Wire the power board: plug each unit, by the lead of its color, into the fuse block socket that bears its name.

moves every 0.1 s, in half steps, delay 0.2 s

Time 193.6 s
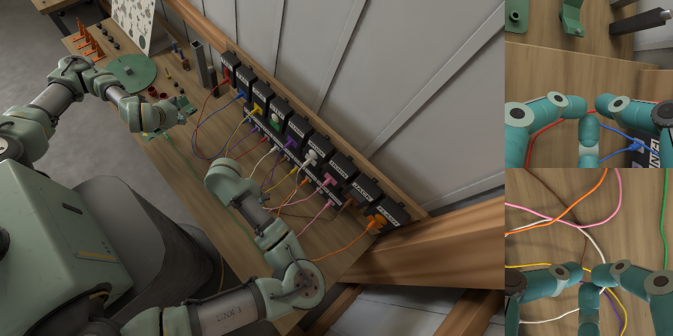C566 R504693304535594500407535506003t500488642i507504641m493504641e522641246 L432688387512576564506435576003t500512642i507496641m493496641e371643393

R503520431493546485500 L469536461499458502500e581444499
R503522431493546485500 L469536463499458502500i502499501e581448493
R503522431493546483500 L469536461499458502500
R501522430493548483500 L470536464499458502500
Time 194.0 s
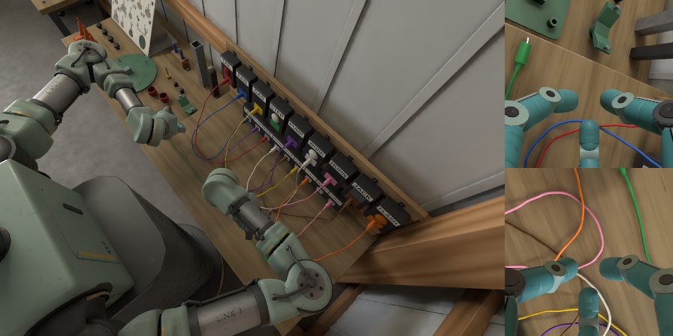C566 R505697292541590486414544528023t500481647i517509646m483509646e524635246 L427695381495576564489436576023t500520647i517490646m483491646e384633394

R501522430493548483500 L471538468499460502500
R504524436493546485500e501490503 L474540478499462502500
R506528443493542485500e499502504 L478542490499466502500
R508538454490538486500e495520507 L483544500497470503500
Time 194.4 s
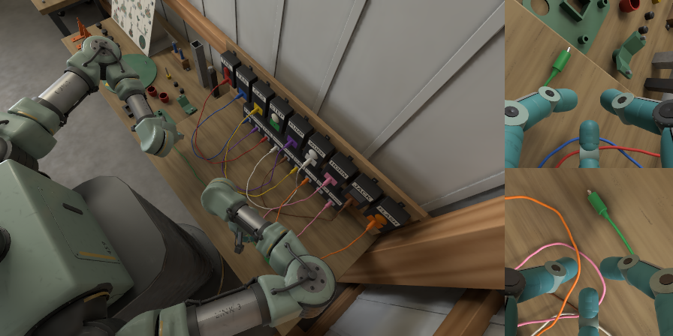C566 R506701280544585471430553548023t500480647i517510646m483509646e524630247 L422702376480576561472435571024t500520647i517490647m483490646e394631391

R512550462488534487500 L485546512497472503500
R515554471486528491500 L488544515497474503500
R514552479488524492500 L490540516499478502500
R510538484491516495500 L492528510499486502500
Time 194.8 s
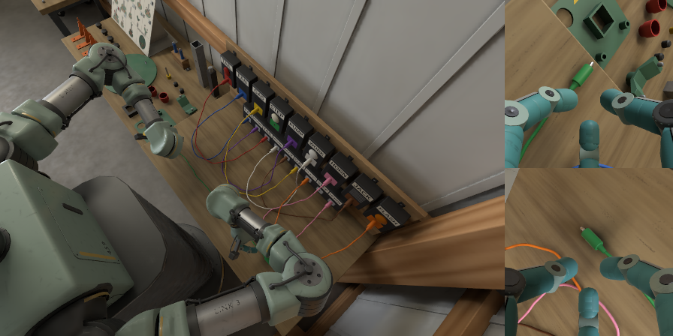C566 R508709273543579457445561557023t500480647i517510646m483509646e523634248 L419710377468577556461436566024t500520647i517490647m483490646e394636391

R505522491497510497500 L494514504500492500500
hold
hold
hold
